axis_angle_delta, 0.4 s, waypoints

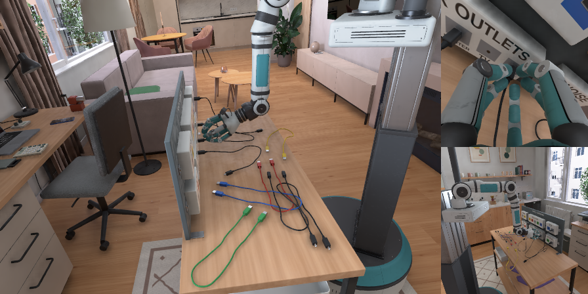R 595 367 909, 76 50 -41, 41 -87 -28, 21, tips 0 -19 146, 17 -5 146, 10 15 146, -11 15 146, -17 -6 146. Base. Camera 21 1221 1410, 45 -75 -48, -88 -47 -9

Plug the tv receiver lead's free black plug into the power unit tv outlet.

position: -5.8 -3.7 4.1; rotation: 0.77 -0.64 -0.01 0.4; gripper: 2.4; thumb: 0.0 -0.1 0.0; index: 0.3 -0.1 0.0; middle: 0.1 0.2 0.0; ring: -0.1 0.2 0.0; little: -0.2 -0.1 0.0
base: 0.0 0.0 0.0
